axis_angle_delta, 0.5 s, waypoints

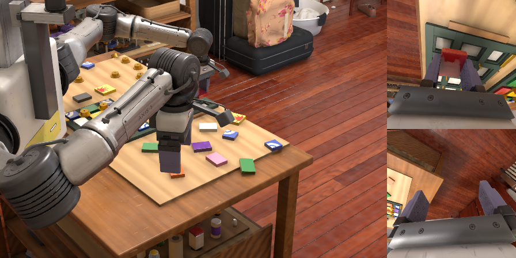R 460 -203 359, 0 0 -100, 0 -100 0, 94. L 353 644 81, -5 5 -100, -61 -79 -1, 39. Base. Camera 684 -1209 991, -16 86 -49, 98 18 -1

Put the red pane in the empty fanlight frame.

right position: 0.0 0.0 0.0
left position: -8.4 9.9 -0.8; rotation: -0.62 -0.53 -0.58 4.6; gripper: 3.1
base: 0.0 0.0 0.0
